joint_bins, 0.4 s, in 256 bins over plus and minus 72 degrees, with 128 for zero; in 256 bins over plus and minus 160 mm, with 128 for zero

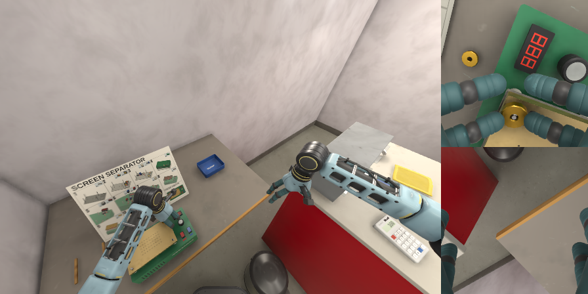R joints 47 61 -56 116 70 -94 -42, 418 -258 255, 0 0 -100, 0 100 0, 112, tips 19 -66 131, 19 66 131, -19 66 131, -19 -66 131. L joints -3 15 -9 106 16 -95 71, 400 233 97, 8 -4 -100, -52 -85 -1, 12, tips 18 15 107, 19 -14 107, -19 -16 108, -19 16 107. Torso joints 921. Base. Head 0 43. Camera 136 -1 777, 73 0 -68, 0 -100 0

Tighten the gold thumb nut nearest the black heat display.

128 128 128 128 128 128 128 255 128 128 128 128 128 128 128 128 128 128 128 128 133 146 113 129 148 131 69 27 128 128 128 128 128 128 128 128 128 128 128 128 128 128 128 128 128 128
